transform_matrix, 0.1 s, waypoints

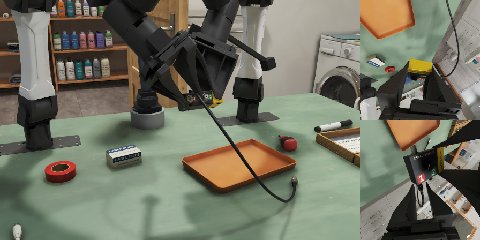R 405 -24 199, 44 57 -69, -18 81 56, 28. L 370 40 188, 38 -49 -78, 87 -10 49, 50. Camera 956 -243 384, -88 32 -35, 34 94 1
right matrix: -0.878 -0.182 0.443 0.405 0.121 0.810 0.573 -0.024 -0.463 0.557 -0.689 0.199; gripper: 0.028
left matrix: 0.320 0.866 0.385 0.370 0.866 -0.103 -0.489 0.040 -0.383 0.490 -0.783 0.188; gripper: 0.050

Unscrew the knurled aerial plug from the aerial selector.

right matrix: -0.877 -0.187 0.443 0.404 0.126 0.801 0.586 -0.024 -0.464 0.569 -0.678 0.199
left matrix: 0.322 0.868 0.378 0.371 0.860 -0.102 -0.500 0.038 -0.396 0.486 -0.779 0.188; gripper: 0.040
